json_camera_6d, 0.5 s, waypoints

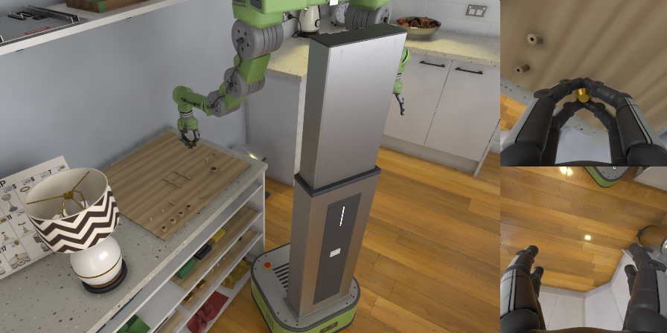R 640 -273 1625, 2 80 61, -94 -19 28, 126, tips 18 -74 147, 18 74 147, -18 74 147, -18 -74 147. L -283 -109 1648, 2 79 61, -100 1 2, 0, tips 19 5 147, 18 -6 147, -18 -4 147, -18 7 146. Base. Camera 1734, -3 -79 -61
{"right": {"position": [0.640, -0.273, 1.625], "rotation": [-0.341, 0.576, -0.743, -0.940, -0.189, 0.285], "gripper": 0.126, "thumb": [0.018, -0.074, 0.147], "index": [0.018, 0.074, 0.147], "middle": [-0.018, 0.074, 0.147], "ring": [-0.018, -0.074, 0.147]}, "left": {"position": [-0.283, -0.109, 1.648], "rotation": [-0.004, 0.612, -0.791, -1.000, 0.014, 0.017], "gripper": 0.000, "thumb": [0.019, 0.005, 0.147], "index": [0.018, -0.006, 0.147], "middle": [-0.018, -0.004, 0.147], "ring": [-0.018, 0.007, 0.146]}, "base": [0.000, 0.000, 0.000]}

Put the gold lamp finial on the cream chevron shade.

{"right": {"position": [0.641, -0.273, 1.624], "rotation": [-0.341, 0.578, -0.741, -0.940, -0.189, 0.285], "gripper": 0.126, "thumb": [0.018, -0.074, 0.147], "index": [0.018, 0.074, 0.147], "middle": [-0.018, 0.074, 0.147], "ring": [-0.018, -0.074, 0.147]}, "left": {"position": [-0.322, -0.097, 1.504], "rotation": [0.533, 0.505, -0.679, -0.846, 0.343, -0.409], "gripper": 0.000, "thumb": [0.019, -0.009, 0.140], "index": [0.018, 0.014, 0.136], "middle": [-0.018, 0.016, 0.136], "ring": [-0.018, -0.012, 0.136]}, "base": [0.000, 0.000, 0.000]}
